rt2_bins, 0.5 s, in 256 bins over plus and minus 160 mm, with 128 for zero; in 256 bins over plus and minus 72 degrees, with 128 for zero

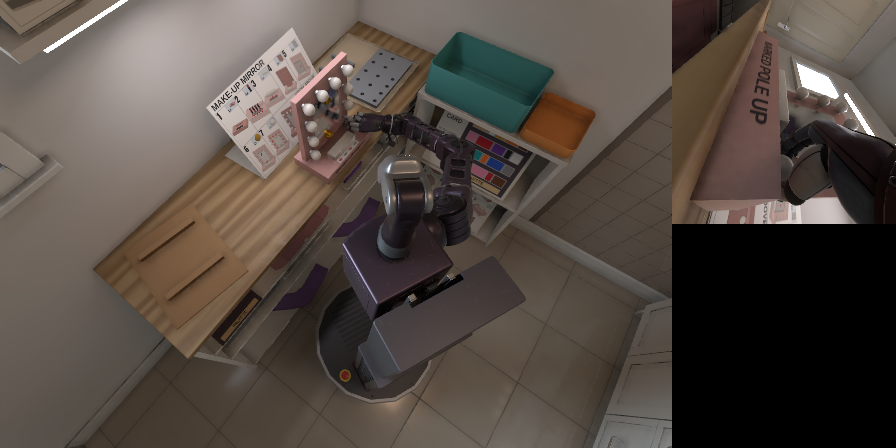R 624 -218 870, 88 41 -23, -28 85 45, 27, tips 13 18 105, 20 57 105, 6 58 105, -8 35 47, -18 35 43. Base. Camera -130 191 1817, 40 -17 -90, -46 -89 -4

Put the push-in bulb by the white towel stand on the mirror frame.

0 131 131 128 128 128 128 216 128 128 128 128 128 128 128 128 128 128 128 128 128 128 128 128 128 128
